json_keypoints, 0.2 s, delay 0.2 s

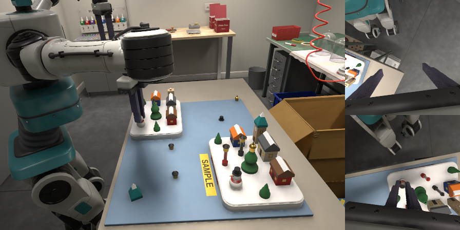R 294 -213 73, 0 0 -100, 79 61 0, 19. L 372 235 263, 0 0 -100, 0 100 0, 128. Base. Camera 42 -856 473, 45 74 -51, 83 -55 -6
{"right": {"points": [293.9, -212.3, 193.1, 278.7, -224.5, 73.1, 309.8, -200.5, 73.2]}, "left": {"points": [371.7, 235.4, 383.3, 371.9, 309.3, 263.2, 371.8, 161.3, 263.4]}, "base": [0.0, 0.0, 0.000]}

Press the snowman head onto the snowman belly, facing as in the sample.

{"right": {"points": [293.8, -212.3, 193.1, 272.7, -229.1, 73.1, 315.8, -196.0, 73.2]}, "left": {"points": [373.0, 234.8, 383.6, 373.0, 308.8, 263.6, 373.0, 160.8, 263.7]}}
